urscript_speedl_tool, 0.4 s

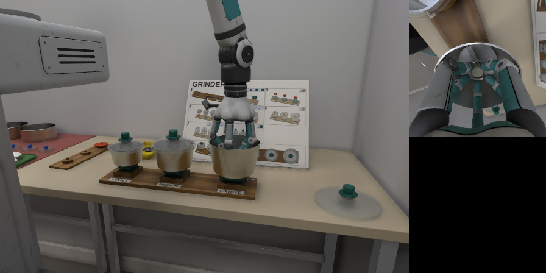R 78 234 685, 0 100 0, 100 0 -5, 33, tips 0 -25 146, 23 -8 146, 14 20 146, -15 20 147, -23 -7 146. Base. Camera 346, 0 27 96, 100 1 0

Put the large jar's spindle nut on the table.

speedl(in_tool([0.001, 0.000, -0.001, 0.01, 0.00, 1.97]), a=5)
rq_move(201)
set_thumb([0.000, 0.000, 0.000])
set_index([0.000, 0.000, 0.000])
set_middle([0.000, 0.000, 0.000])
set_ring([0.000, 0.000, 0.000])
set_little([0.000, 0.000, 0.000])
set_base([0.000, 0.000, 0.000])
